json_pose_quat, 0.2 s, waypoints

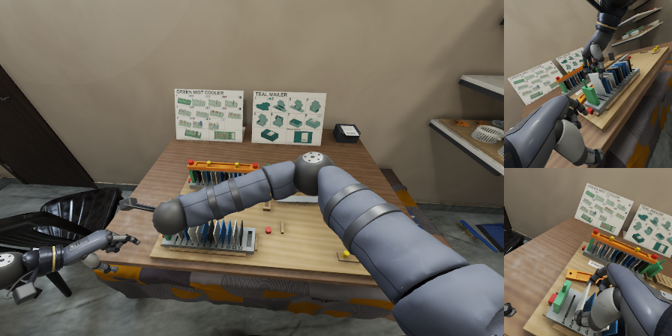R 498 156 931, 8 31 -95, 97 -26 0, 34, tips 16 14 125, 15 80 126, 6 45 63, -10 43 56, -22 41 51. L 436 315 882, 2 -43 -90, -69 65 -32, 47, tips 15 -4 124, 15 -88 126, 6 -43 74, -10 -40 66, -22 -39 59. Base. Head -10 41. Camera 133 -15 1437, 74 -13 -66, -18 -98 0
{"right": {"position": [0.498, 0.156, 0.931], "rotation": [0.098, -0.782, -0.601, -0.130], "gripper": 0.034, "thumb": [0.016, 0.014, 0.125], "index": [0.015, 0.080, 0.126], "middle": [0.006, 0.045, 0.063], "ring": [-0.010, 0.043, 0.056], "little": [-0.022, 0.041, 0.051]}, "left": {"position": [0.436, 0.315, 0.882], "rotation": [0.072, 0.363, -0.905, 0.208], "gripper": 0.047, "thumb": [0.015, -0.004, 0.124], "index": [0.015, -0.088, 0.126], "middle": [0.006, -0.043, 0.074], "ring": [-0.010, -0.040, 0.066], "little": [-0.022, -0.039, 0.059]}, "base": [0.000, 0.000, 0.000], "head": [-0.178, 0.721]}

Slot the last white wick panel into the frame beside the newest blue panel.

{"right": {"position": [0.497, 0.155, 0.928], "rotation": [0.096, -0.780, -0.605, -0.129], "gripper": 0.018, "thumb": [0.016, 0.026, 0.124], "index": [0.016, 0.068, 0.124], "little": [-0.021, 0.041, 0.051]}, "left": {"index": [0.015, -0.089, 0.125], "middle": [0.006, -0.044, 0.073], "little": [-0.021, -0.039, 0.059]}}
